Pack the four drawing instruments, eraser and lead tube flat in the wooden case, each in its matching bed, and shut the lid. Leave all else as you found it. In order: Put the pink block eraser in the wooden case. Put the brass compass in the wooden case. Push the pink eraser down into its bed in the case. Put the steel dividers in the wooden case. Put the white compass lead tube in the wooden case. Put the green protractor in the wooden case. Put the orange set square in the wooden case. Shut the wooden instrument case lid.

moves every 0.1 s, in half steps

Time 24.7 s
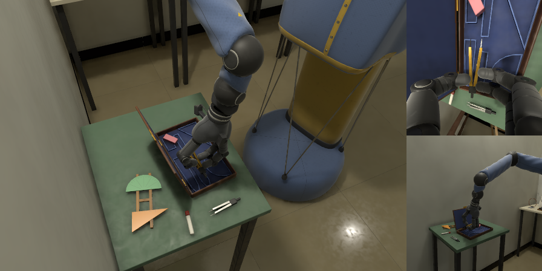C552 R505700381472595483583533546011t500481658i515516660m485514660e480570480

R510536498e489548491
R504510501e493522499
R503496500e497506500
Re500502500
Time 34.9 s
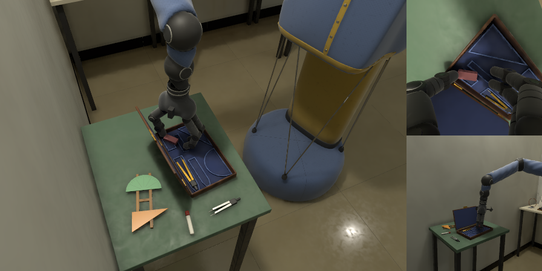C552 R487704409493599490592503461065t500455670i515543672m485543672e460578513

R508500494500528500500
R508500494500532500500t500502501e504504485
R508500496500534500500
R508500496501536498500t500502500
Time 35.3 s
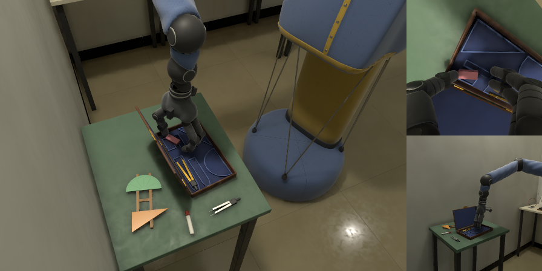C552 R488704408490599491581503441064t500456671i515543672m485543672e461578509

R507500495501536498500
R507500495500530497500
R505498497498522499500
R503496500500512500500t500499500
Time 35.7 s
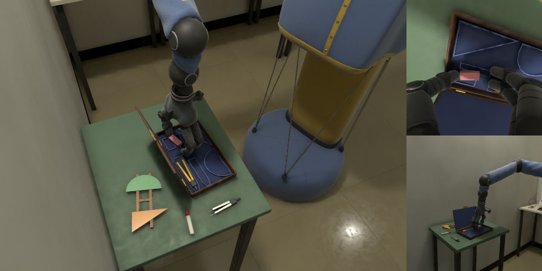C552 R489704407491599493566501425064t500457671i515543672m485543672e461581507

hold
hold
hold
R502492501
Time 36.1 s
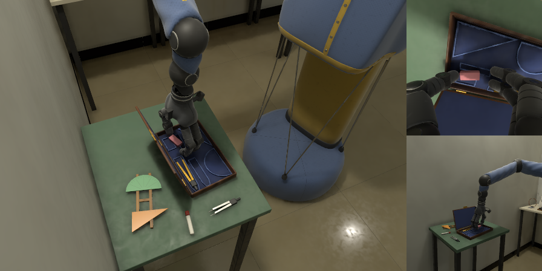C552 R489704407490599494565502424064t500456671i515543672m485543672e462581507

R500486503
R502478501
R503476500
R504482498
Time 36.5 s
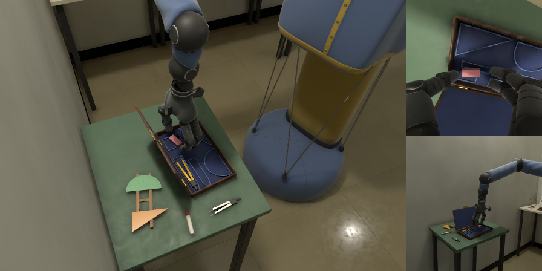C552 R489700407490599494565501424064t500456671i515543672m485543672e462579508

hold
hold
hold
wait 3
R505494504501496498500t500505495i500491489m500491489
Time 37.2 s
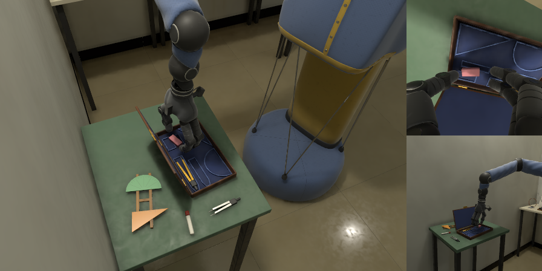C552 R489700407490599494565501424064t500456671i515543672m485543672e462578508

R506490508503490500500t500513488i500488489m500487489
R508496509504484501500i500489490m500488490e503490500
R511504512506478499500i500491496m500490496
R511508512507474498500i500490499m500490499
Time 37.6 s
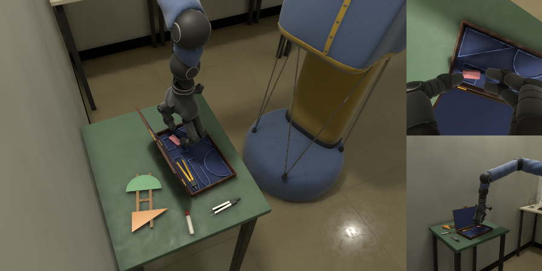C552 R490700409491600496573503432038t500469659i515530660m485529660e462576508

R510510513507472498500t500501499i500488500m500488500
R510512513507472498500t500502500i500488500m500488500
R510510513507472498500t500505500i500495500m500495500
R510510510507474498500t500512501i500495500m500495500
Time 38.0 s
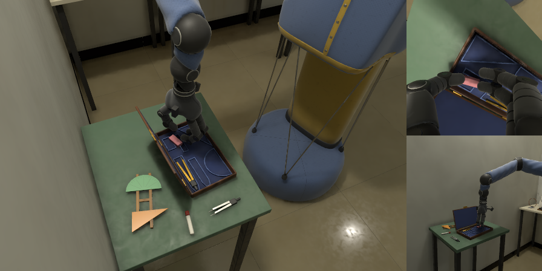C552 R492703412494600499586505449023t500471659i515517660m485517660e463577507

R508512509507478498500t500512500i500496500m500497500
R505516507506482499500t500508500i500499500m500499500
R505516504504486498500t500501498i500496499m500496499e503504490
R504508501501492498500t500501500i500499500m500499500e502502494
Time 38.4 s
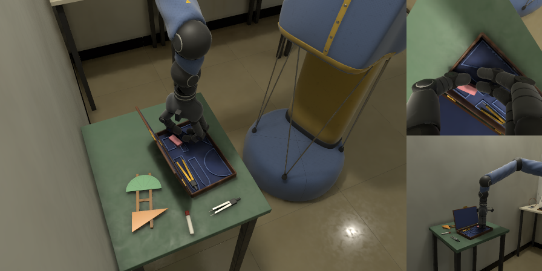C552 R493707414495600502592506462010t500482659i515515660m485514660e463577505

Rt500502499i500497499m500498499
Rt500508497i500494497m500495497
Rt500501500i500499500m500499500
Rt500504498i500497499m500497499
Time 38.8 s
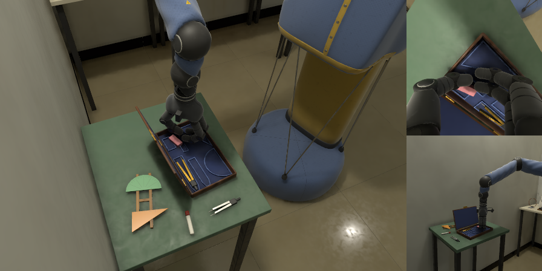C552 R493707414495600502593505463002t500486657i515510659m485510659e463577505

Rt500499502i500504502m500503502
R502498501i500503501
hold
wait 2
R498500499
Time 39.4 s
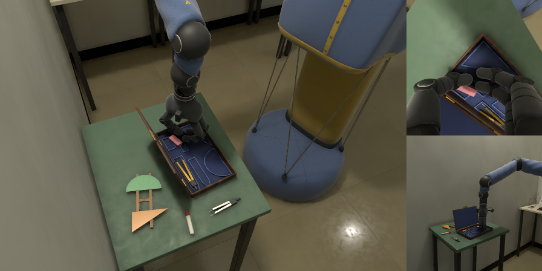C552 R493707414495600502593505463005t500485658i515513660m485513660e463577505

R496504499500502500500
R497502495500516500500
R499500492499528502500
R502498491499534502500
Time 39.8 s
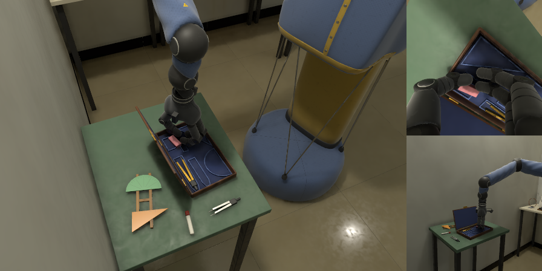C552 R491708413495600502587505450005t500485658i515513660m485513660e463579505

R502498491500532500500
R501498493500526500500
R499498494500520500500
R497496497500514500500
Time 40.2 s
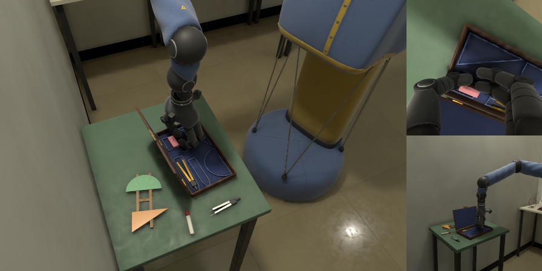C552 R491708411496600503576505435005t500485658i515513660m485513660e463582504

R496496499
R498498499500502500500
hold
hold
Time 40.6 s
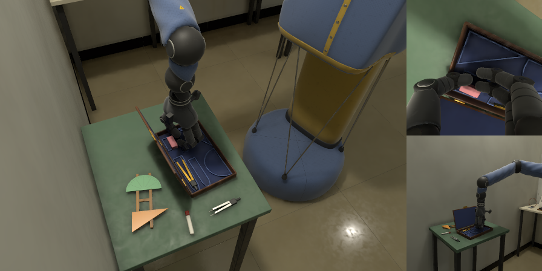C552 R490708411497600503575505434005t500485658i515513660m485513660e462582504

hold
R498496499500492500500
R495496496498484499500
R494498495497482497500e499496504
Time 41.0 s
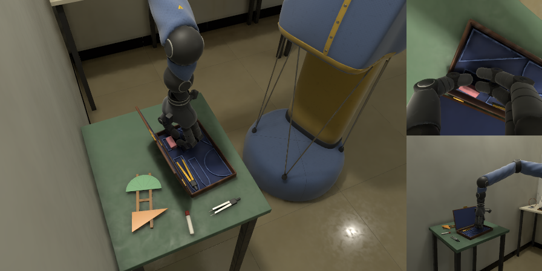C552 R489708411497600502580504440005t500485658i515513660m485513660e462582504

R494498495497482497500
R497498495497486500500
R495498496497490500500
R497498497500494500500
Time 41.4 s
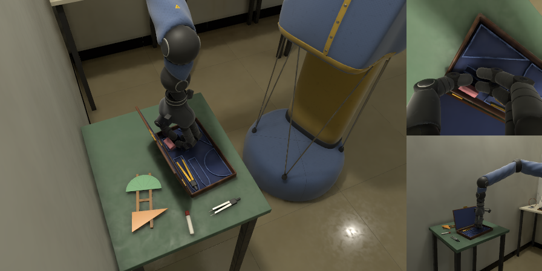C552 R488708410498600500585502448005t500486658i515513660m485513660e462581506

R497496497
R500498497
hold
Rt500499501
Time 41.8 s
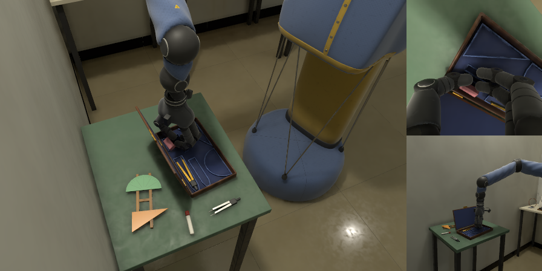C552 R488708409497600501585503448005t500486658i515513660m485513660e462580505

hold
hold
R508498499498508496500
R514496499498518493500t500498501
R515496494498526496500t500499500
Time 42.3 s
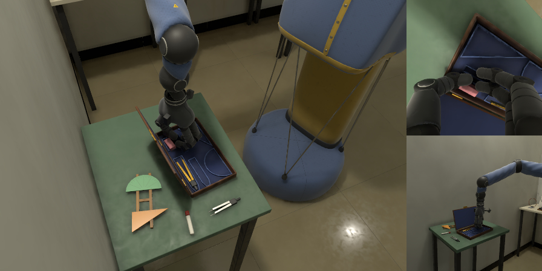C552 R489708409500600500582500442006t500485659i515513660m485513660e461582507

R515496489498532499500
R516496484500536500500t500501500
R511498483502538501500
R508498481500538500500e505514481
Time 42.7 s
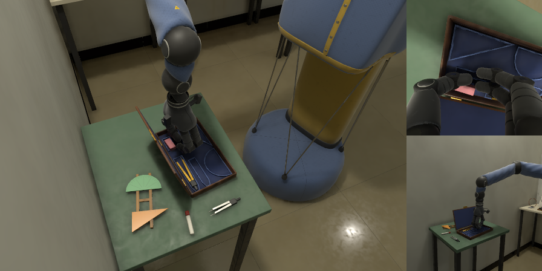C552 R491707406500600500564500423006t500485659i515513660m485513660e462585504

R502496481500536500500e504512485
R500496484500536500500e502508491
R499500489500536500500e505498491
R498500490500534500500e510486485
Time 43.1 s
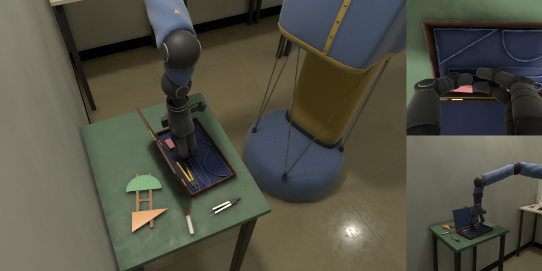C552 R491708403501600500541499409005t500485659i515513660m485513660e463585502

R498500493499532502500e507492488
R497498495499528504500
R497500497499522504500
hold
